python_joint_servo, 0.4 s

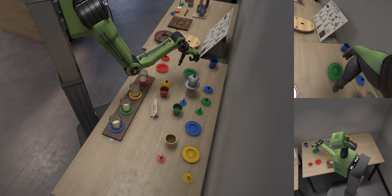R joints 19 2 95 -76 3, 586 -174 108, 1 0 -100, 100 -6 1, 96, tips 15 -11 123, 24 104 125, 6 105 126, -10 40 66. Torso joints 785. Base. Camera -38 -939 900, 26 58 -77, 91 -41 0
arm.servo_j([0.331, 0.038, 1.650, -1.331, 0.058])
arm.gripper.move(0.096)
arm.move_thumb(0.015, -0.011, 0.123)
arm.move_index(0.024, 0.104, 0.125)
arm.move_middle(0.006, 0.105, 0.126)
arm.move_ring(-0.010, 0.040, 0.066)
torso.move(0.785)
base.move(0.000, 0.000, 0.000)

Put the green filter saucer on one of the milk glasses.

arm.servo_j([0.363, 0.053, 1.407, -1.107, 0.080])
arm.move_thumb(0.015, -0.011, 0.124)
